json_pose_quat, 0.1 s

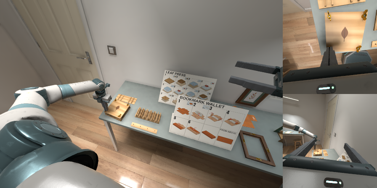R 658 -60 574, 11 99 -10, 99 -11 0, 128. L 478 615 73, 0 0 -100, 25 -97 0, 2. Base. Camera 125 47 833, 60 38 -70, 54 -84 0
{"right": {"position": [0.658, -0.060, 0.574], "rotation": [0.447, -0.550, -0.497, -0.500], "gripper": 0.128}, "left": {"position": [0.478, 0.615, 0.073], "rotation": [0.001, 0.992, 0.124, 0.001], "gripper": 0.002}, "base": [0.000, 0.000, 0.000]}

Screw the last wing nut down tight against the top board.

{"right": {"rotation": [0.448, -0.550, -0.497, -0.501]}, "left": {"position": [0.478, 0.614, 0.072], "rotation": [0.004, 0.995, 0.105, 0.001], "gripper": 0.000}}
